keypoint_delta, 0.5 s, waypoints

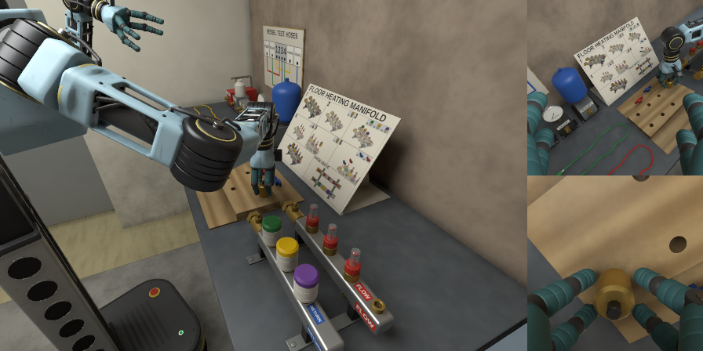R -14 457 656, 0 100 0, 16 0 99, 32, tips 18 -24 131, 19 24 131, -19 24 131, -19 -24 131. L -359 65 934, 89 44 -15, -28 24 -93, 112, tips 19 66 131, 19 -66 131, -19 -66 131, -19 66 131. Base. Camera 514, -2 54 84, 100 4 0

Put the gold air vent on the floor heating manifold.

R501502501501500516495500480t500510500i500490500m500492500r500510500 L500500500 B500500500
